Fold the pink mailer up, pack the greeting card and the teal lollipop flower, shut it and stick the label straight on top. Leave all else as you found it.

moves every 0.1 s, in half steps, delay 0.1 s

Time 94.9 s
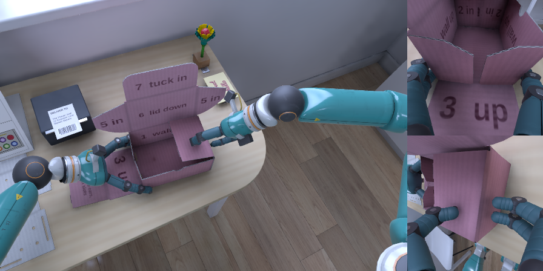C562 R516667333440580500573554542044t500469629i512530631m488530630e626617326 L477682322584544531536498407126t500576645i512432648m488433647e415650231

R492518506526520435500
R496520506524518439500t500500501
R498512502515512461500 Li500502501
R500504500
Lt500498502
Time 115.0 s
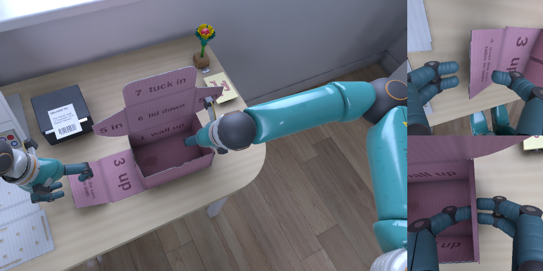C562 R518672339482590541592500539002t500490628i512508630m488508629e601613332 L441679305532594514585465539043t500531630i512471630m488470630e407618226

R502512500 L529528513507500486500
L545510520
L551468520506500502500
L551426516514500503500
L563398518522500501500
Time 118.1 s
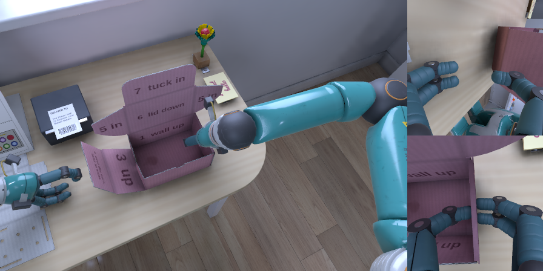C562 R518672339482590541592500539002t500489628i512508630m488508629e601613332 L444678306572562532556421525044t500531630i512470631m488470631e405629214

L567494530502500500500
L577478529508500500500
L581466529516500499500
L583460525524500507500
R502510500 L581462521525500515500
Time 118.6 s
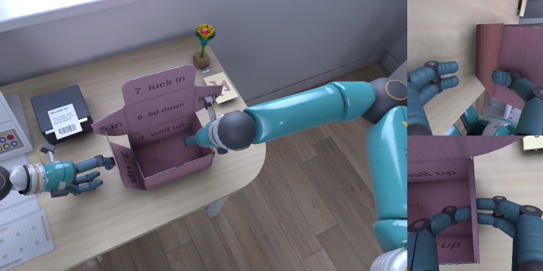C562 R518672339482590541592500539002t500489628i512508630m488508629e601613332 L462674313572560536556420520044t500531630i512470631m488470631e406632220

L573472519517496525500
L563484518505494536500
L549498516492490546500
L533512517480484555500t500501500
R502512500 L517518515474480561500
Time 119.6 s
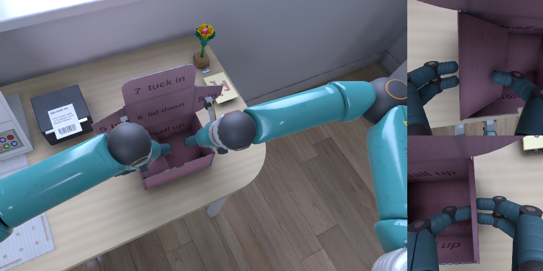C562 R518672339482590541592500539002t500489628i512508630m488508629e601613332 L481674321496596526592494539044t500532630i512470631m488470631e426613260

hold
R502510500
hold
L498502500t500499500i500508500m500508500
L492502502504500502500i500512500m500512500
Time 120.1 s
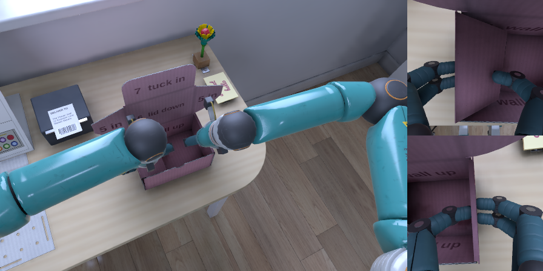C562 R518672339482590541592500539002t500489628i512508630m488508629e601613332 L481674321489597524591500541045t500532630i512470631m488470631e428613262

L488504502506500502500i500505501m500512500
L484504505506500502500t500496499i500501499m500501499
L484504505506500502500t500488496i500504497m500503497
L488506504508502500500t500481492i500511494m500508494
L490508504512504496500t500486494i500509495m500508495
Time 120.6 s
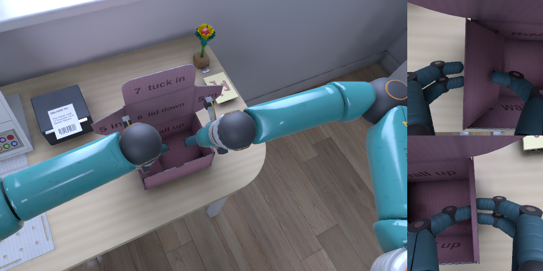C562 R518672339482590541592500539002t500489628i512508630m488508629e601613332 L478675322488595528591500541033t500528629i512477630m488479630e426613260

L490508504518506493500t500491497i500507498m500508498
L492508502518506491500t500495500i500504500m500505500
Li500504501m500504501
Lt500493499i500505500m500505499
R504512502 L500500502t500492498i500506499m500507499
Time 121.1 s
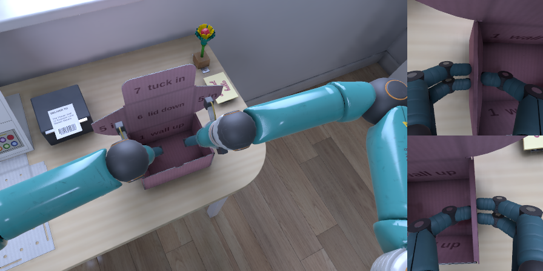C562 R518672339482590541592500539002t500489628i512508630m488508629e601613332 L477676323494592540593490536010t500515625i512488626m488488627e421615254

Lt500491497i500507498m500508498
L500502502t500490496i500508498m500509497
Lt500489495i500509497m500510496
Lt500489494i500509497m500510496
R502512500 Lt500489494i500510497m500511496
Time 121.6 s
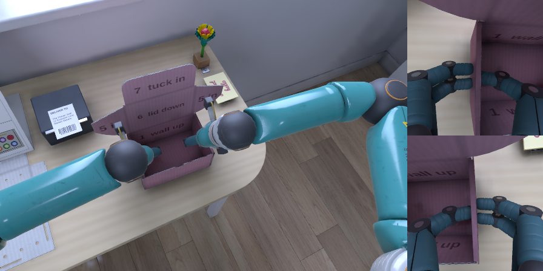C562 R518672339482590541592500539002t500489628i512508630m488508629e601613332 L476676323494592540593491536004t500511626i512491627m488490628e421615254

L504504504502502498500t500491495i500508498m500509497
L504508506512506490500t500495497i500505499m500506498
L504514506521512481500t500497498i500503500m500504499
L502520506523516477500t500499499i500502501m500503501
L502522504523516475500i500501501m500502501
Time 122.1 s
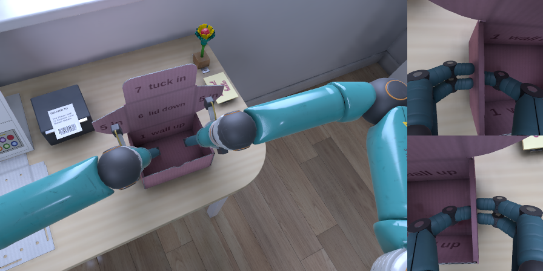C562 R518672339483590541592500539002t500489628i512508630m488508629e601613332 L476676323501588547593482531003t500511627i512491628m488491628e418617249

L502522504523518475500t500499500i500500501m500501501
L502520502523518473500t500500501i500500501m500501501
L504520502521518473500i500500501m500501501
L504518502519518475500t500499500i500500501m500501501
L504512502511512484500t500499499i500500501m500501501
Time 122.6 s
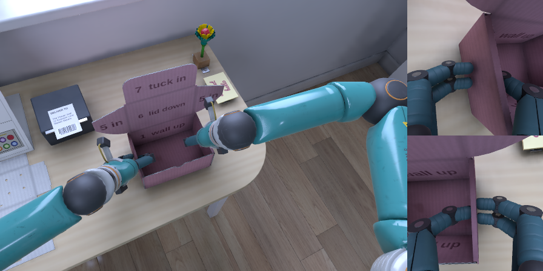C562 R518672339483590541592500539002t500489628i512508630m488508629e601613332 L476680324528573562590457511008t500515629i512489630m488489629e410624234

hold
Lt500496497
Lt500495497i500502500m500502501
L506510502t500494497m500503501
L506514502t500494496
L504520502i500503500
L504526502t500494496
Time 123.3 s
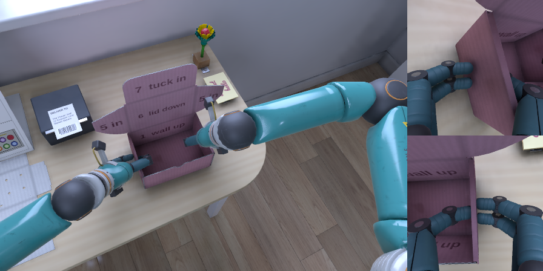C562 R518672339483590541592500539002t500489628i512508630m488508629e601613332 L477680324535568564587451504010t500516630i512489630m488489629e409625231

L504530500t500494497i500503499m500504500
L504532500i500503499
L502532500t500493497i500504499m500504500
L502534500t500492497
Lt500491496m500505500
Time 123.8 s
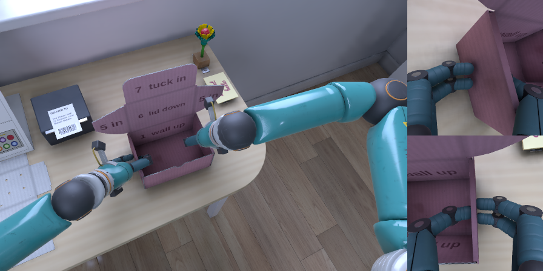C562 R518672339483590541592500539002t500489628i512508630m488508629e601613332 L476681324536568564587451504009t500517629i512490628m488490628e409625231

hold
Li500504500
L502530500502502498500
hold
L500502502500500500500t500494497i500503500m500503500
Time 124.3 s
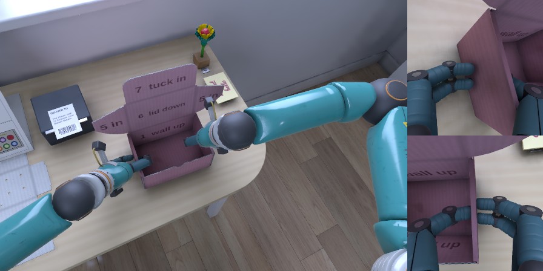C562 R518672339483590541592500539002t500489628i512508630m488508629e601613332 L476681324535568564587451504009t500517629i512491628m488490627e409625231

L502498502t500498499i500501500m500501500
R502512500 L504496504t500501499i500499499m500499499
L504494502t500503499i500498499m500498499
L504494502t500504499i500497499m500497499
L502496502t500505500i500495500m500496500
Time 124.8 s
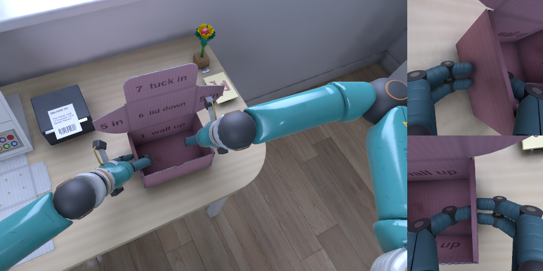C562 R518672339483590541592500539002t500489628i512508629m488508629e601613332 L477680324535569563587451505013t500518629i512489628m488488628e409625231

L502492500498498502500t500508500i500487501m500488501
L506476494487486521500i500486502m500487502
L511456486475474537500t500504501i500491502m500491502
R502510500 L513446479470470543500m500496502e541448589
L509444472470472541500e551438588
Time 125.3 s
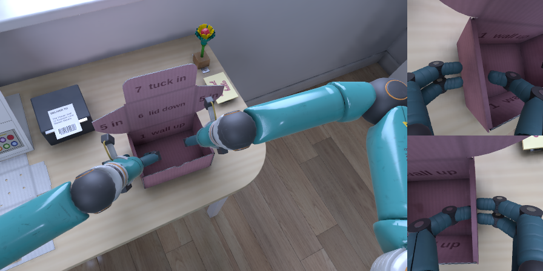C562 R518672339483590541592500539002t500489628i512508629m488508629e601613332 L478674322514580558593469521033t500526629i512475630m488476630e411621238

R500512500 L501440460471484533500
L490436450475498521500
L472434443478514509500
L456432440484530501500
L438432442488548494500
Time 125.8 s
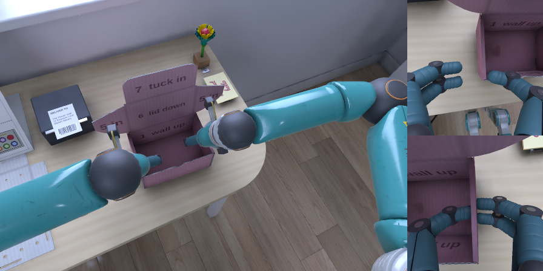C562 R518672339483590541592500539002t500489628i512508629m488508629e601613332 L474656309495592539596494526034t500526630i512475630m488475631e417606247

L426434451492560490500
L423438463498564490500
L427444473500564492500
L453466486500544496500
L482488497500518498500
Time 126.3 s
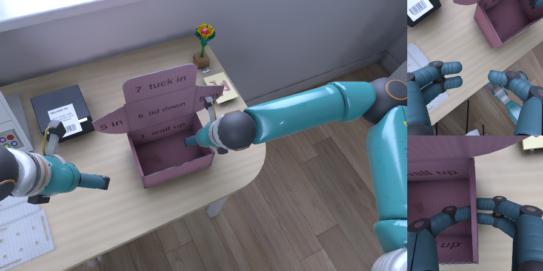C562 R518672339483590541592500539002t500489628i512508629m488508629e601613332 L456639297521593531596487474034t500526630i512475630m488475631e407600218

L498500502500504500500
L500502502
R500500500500500500500t500509496i500491496m500492496
Rt500503499i500496499m500497499
R502498502t500499500i500501500m500501500
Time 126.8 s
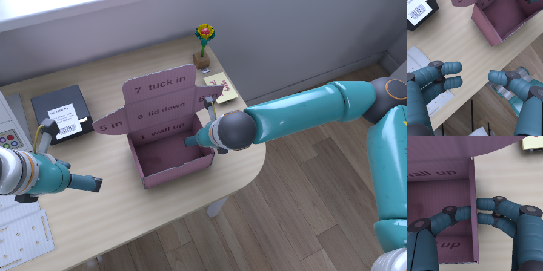C562 R518672339483590541592500539002t500489629i512508630m488508629e601613332 L456639297523593530594487470034t500526630i512475630m488475631e407600216

R504498502498500498500t500498500i500502500m500502500
R502498500t500497499i500504499m500503499
R500496500t500496499i500504499m500504499
R500494498t500489500i500512500m500512500
R510474488500498502500t500487501i500515501m500514501
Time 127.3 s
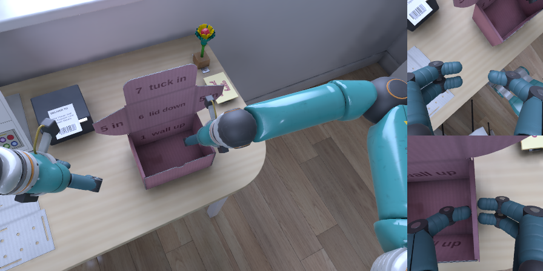C562 R518671339483590540592500539010t500485628i512512629m488512629e601612332 L456639297523593530595487470034t500526630i512475630m488475631e407600216

R521452475498496504500m500512501
R539444475494496500500m500507501
R555448484490498494500
R572456501488500490500
R587466519488502490500
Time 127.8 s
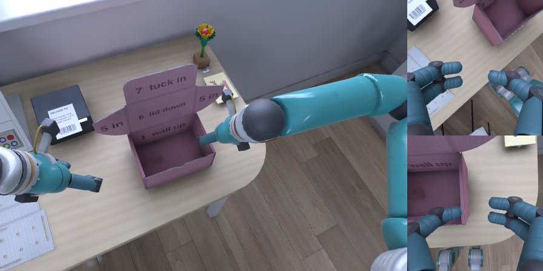C562 R528659335483592535591501541036t500473629i512526630m488525630e610606330 L456639297523593530594487470034t500526630i512475630m488475631e407600216

R591478537488502492500
R588488553490500494500e581486463
R569500573488498494500e557490472
R549512586486498493500
R522520595480498489500
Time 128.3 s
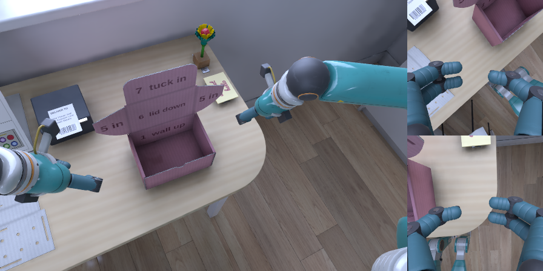C562 R550655349489596524591500541036t500473629i512526630m488525630e630601322 L456639297523592531595487470034t500526630i512475630m488475631e407600216

R500526600473498487500
R478530595473496487500
R461532588478496489500
R449534574486498493500
R444536560494500494500
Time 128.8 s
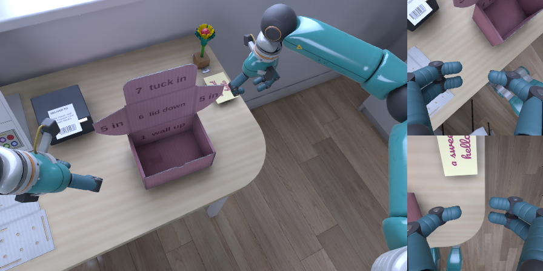C562 R546663373499600501590501543036t500473629i512526630m488525630e612608330 L456639297522593530595487470034t500526630i512475630m488475631e407600216

R442536552
R444536548502500500500
R461524531
R484508513502500500500
hold
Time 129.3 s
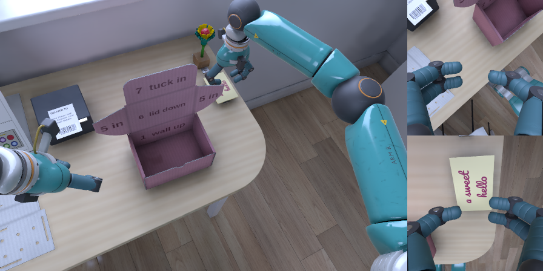C562 R534671384500600499590500543036t500473629i512526630m488525630e588614332 L456639297523593530595487470034t500526630i512475630m488475631e407600216

hold
hold
Rt500496505i500505505m500505505
Rt500482514i500518514m500519514
Rt500466517i500536517m500536517
Rt500459511i500540511m500541511
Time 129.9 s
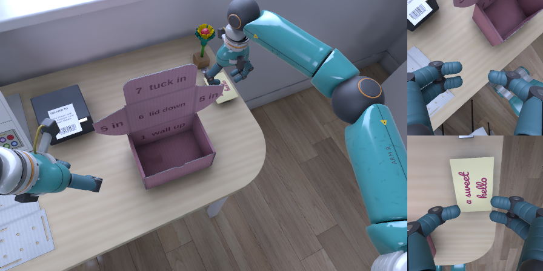C562 R534670385500600500590500543046t500468635i512532636m488531636e587614332 L456639297523593530595487470034t500526630i512475630m488475631e407600216

Rt500471504i500527504m500527504
Rt500482499i500514500m500514500
Ri500506499m500507499
Ri500504499m500504499
hold
Lt500504505i500495505m500495505
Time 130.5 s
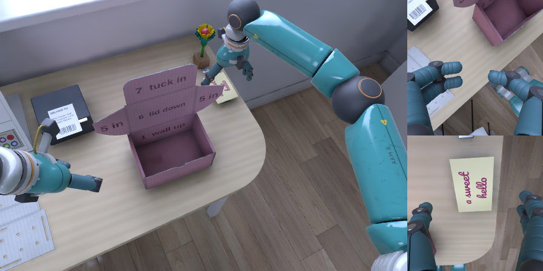C562 R534670385500600500590500543126t500425646i512573647m488573647e587614332 L456639297523593530595487470034t500526630i512475630m488475631e407600216

Lt500517513i500481514m500481514
Lt500534517i500463517m500463517
Lt500542511i500459511m500459511
Lt500530504i500472504m500472504
Lt500519499i500486500m500485499
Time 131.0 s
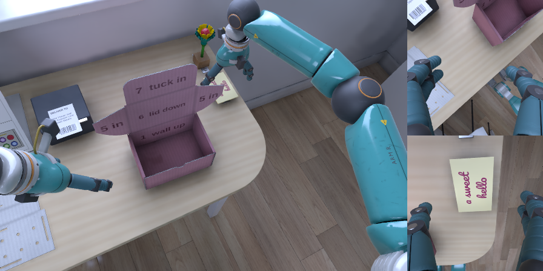C562 R534670385500600500590500543126t500425646i512574646m488574646e587614332 L456639297523593530595487470109t500563647i512436648m488436648e407600216

Li500493499m500493499
Lt500504499
R500502500t500504500i500496500m500496500
R496514500t500512500i500488500m500488500
R494530498502498500500i500488500m500488500
R494534498t500510500i500489500m500488500
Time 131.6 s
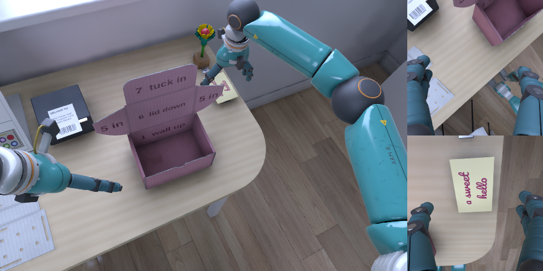C562 R534672385500600500590500543123t500429646i512569647m488569647e587614332 L456639297523593530595487470126t500575646i512426647m488426647e407600216

R498530500t500507500i500489500m500488500
R500528500t500506500i500488500m500488500
R500528500t500506500i500489500m500488500
R500516500t500506499i500489500m500488500
R500506500t500507499i500488500m500488500
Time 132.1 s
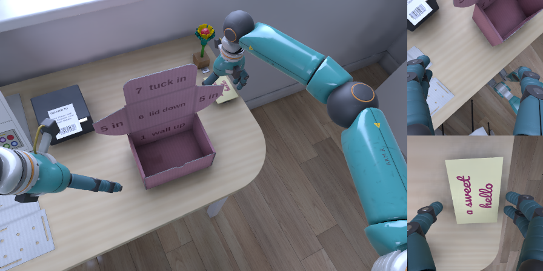C562 R533680384500600500590500544092t500442646i512551647m488551647e587618333 L456639297523593530595487470126t500575646i512426647m488426647e407600216

R500500500t500508500i500489500m500495500
Rt500509500i500495500m500495500
Rt500510500i500497500m500497500
Rt500509500
Rt500499500i500497500
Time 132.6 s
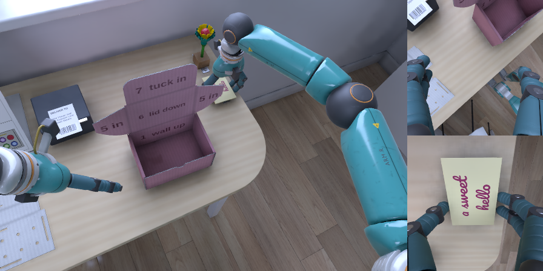C562 R533681384500600500590500544069t500454646i512540647m488540647e587619332 L456639297523593530595487470126t500575646i512426647m488426647e407600216

Rt500501500i500493499m500496499
Rt500502500i500492499m500495499
Rt500506499i500492499m500494499
Rt500507500m500495500
hold
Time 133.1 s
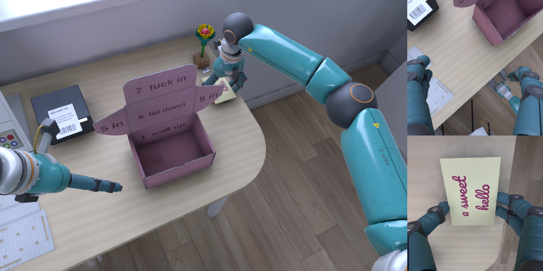C562 R533681384500600501590500544067t500454646i512537646m488537646e587619332 L456639297523593530595487470126t500575646i512426647m488426647e407600216

R502498500t500507500
R510476496
R520448489502502502500
R535436479508502504500
R549436466512502506500
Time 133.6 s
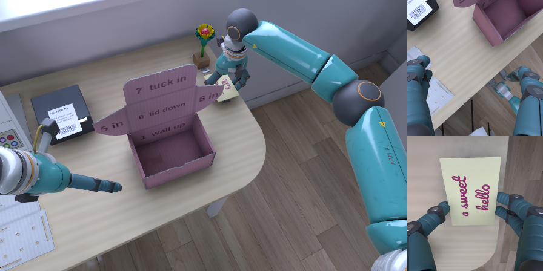C562 R535675383500600501590500544066t500454646i512537646m488537646e591616333 L456639297523593530594487470126t500575646i512426647m488426647e407600216

R560444450514504507500
R564452434514504507500e621462471
R559460416510504506500e605462464
R546466404508502504500
R520476401506500504500
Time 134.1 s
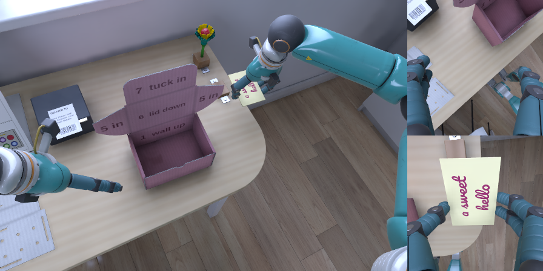C562 R550661369494599514591499541066t500454646i512537646m488537646e621606327 L456639297523593530594487470126t500575646i512426647m488426647e407600216

R492484400504500502500
R462490405502500502500
R437494414504500502500
R415498427504500502500e431498531
R402498438504500502500e407496533
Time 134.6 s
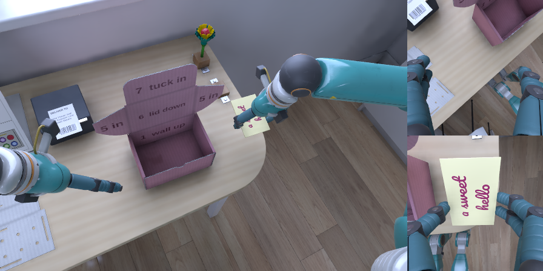C562 R546656343492598521592499540066t500454646i512537646m488537646e625602324 L456639297523593530595487470126t500575646i512426647m488426647e407600216

R394500448e393502532
R390504456498500500500e383504524
R391504468496500500500
R397510476494498498500
R401510486492500498500
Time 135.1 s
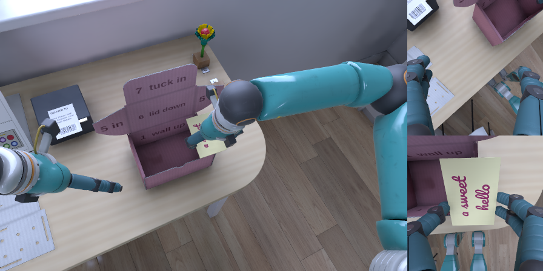C562 R518657329492597521592499540066t500454646i512537646m488537646e596603331 L456639297523593530595487470126t500575646i512426647m488426647e407600216

R410514491488500496500
R444510496
R482504499
hold
hold
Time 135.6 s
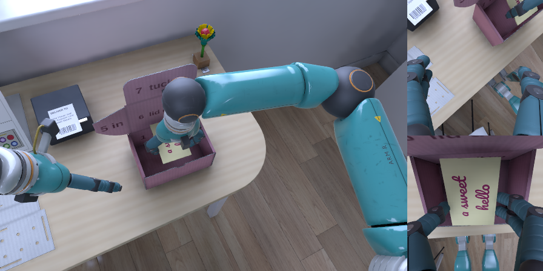C562 R499659327494599514592500540066t500454646i512537646m488537646e577605330 L456639297523593530595487470126t500575646i512426647m488426647e407600216

R500500502
hold
R500516500
R498552500
R496576498
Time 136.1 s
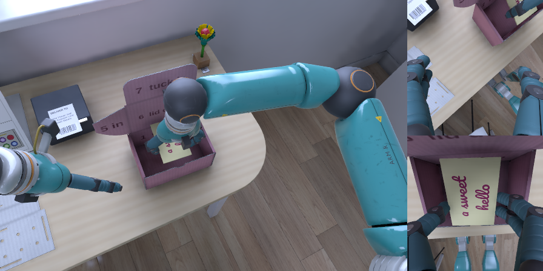C562 R500660327494599515592500540066t500454646i512537646m488537646e577606331 L456639297523593530595487470126t500575646i512426647m488426647e407600216

R498578498
R498568500
R498556500
R500540500
R500518500
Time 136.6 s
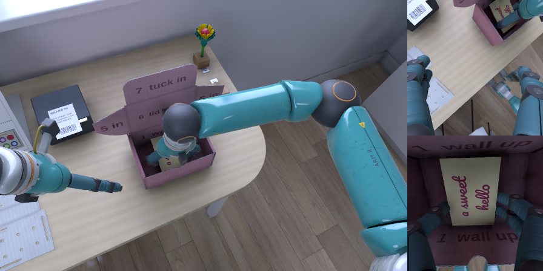C562 R499679327494599515592500540066t500454646i512537646m488537646e576616331 L456639297523593530595487470126t500575646i512426647m488426647e407600216

hold
R500500500
hold
Rt500504500i500497500m500497500
Rt500501500i500499500m500499500
Rt500499500i500501500m500501500
